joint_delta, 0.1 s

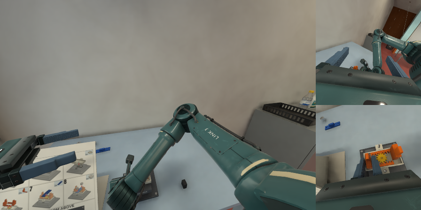R joints 92 16 -121 119 -141 89 130, 441 -79 877, 68 -19 -71, -26 -96 0, 20. L joints 37 38 -20 121 -70 57 -25, 400 49 1164, 9 -99 -7, -99 -9 12, 110. Torso joints 394. Base. Camera 111 -44 1359, 81 -44 -39, -48 -88 0

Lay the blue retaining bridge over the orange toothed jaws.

R506497511520511520507500 L499500501501500500500500 B500500500
